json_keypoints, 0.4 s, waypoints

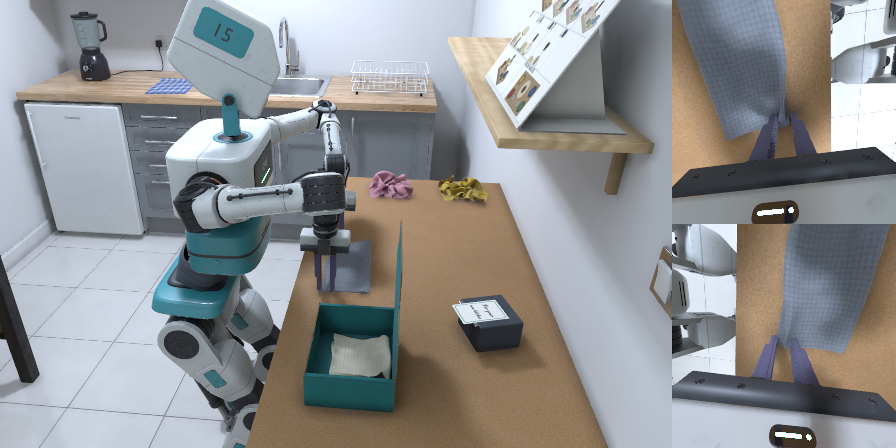R 312 -51 820, 0 0 -100, 100 -1 0, 25. L 311 199 820, 0 0 -100, -100 0 0, 25. Base. Camera 458 -1298 1673, -8 88 -47, 100 10 0
{"right": {"points": [311.7, -51.3, 939.7, 289.5, -50.6, 819.7, 334.1, -50.9, 819.7]}, "left": {"points": [311.9, 198.9, 940.2, 289.2, 198.9, 820.3, 333.8, 199.1, 820.2]}, "base": [0.0, 0.0, 0.000]}

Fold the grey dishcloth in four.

{"right": {"points": [314.3, -49.3, 974.9, 289.3, -49.5, 854.9, 339.8, -48.0, 855.0]}, "left": {"points": [307.4, 197.8, 975.5, 281.9, 197.0, 855.5, 332.4, 198.6, 855.4]}, "base": [-0.1, 0.0, 0.000]}
